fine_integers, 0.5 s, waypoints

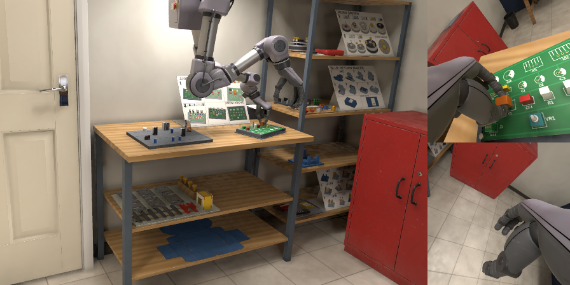R 313 -288 283, -21 -5 -98, 98 0 -21, 60, tips 15 9 125, 24 84 126, 5 84 125, -14 85 122, -36 84 110. L 496 360 53, 3 1 -100, -79 61 -2, 2, tips 15 -34 124, 21 -58 125, 5 -44 63, -12 -43 55, -28 -40 51. Base. Camera -387 -1779 564, 26 93 -27, 96 -26 6
31304,-28760,28337,-21301,-21393,2827,6001,1531,921,12455,2388,8422,12566,500,8422,12528,-1417,8481,12172,-3590,8442,10953,49618,35976,5297,-13760,27864,-159,249,1491,-3382,12360,2143,-5815,12493,500,-4448,6284,-1182,-4331,5543,-2767,-3983,5103,0,0,0

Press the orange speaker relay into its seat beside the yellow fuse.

31334,-28678,28336,-21300,-21393,2805,5967,1538,883,12451,2399,8439,12567,500,8365,12527,-1464,8550,12173,-3578,8433,10967,49629,36025,4700,-13916,27839,-187,0,1959,-5204,11737,1947,-4065,11722,500,-4453,6280,-1163,-4340,5545,-2746,-3990,5097,-25,-39,-2
